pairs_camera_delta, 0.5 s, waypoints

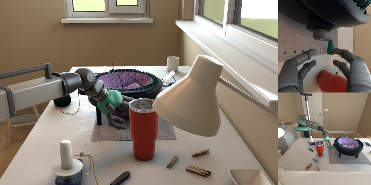R -38 98 1158, 59 59 55, 78 -59 -20, 48, tips 18 -32 147, 18 32 146, -18 32 147, -18 -32 147. Camera 580, 0 -94 -34

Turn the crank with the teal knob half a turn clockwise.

position x=-1 y=+10 z=+4 rotation rx=+0.5 ry=-1.7 rz=+3.8 grip=-2 thumb thumb_x=+0 thumb_y=+0 thumb_z=+0 index index_x=+0 index_y=-2 index_z=+0 middle middle_x=+0 middle_y=+0 middle_z=+0 ring ring_x=+0 ring_y=-1 ring_z=+1
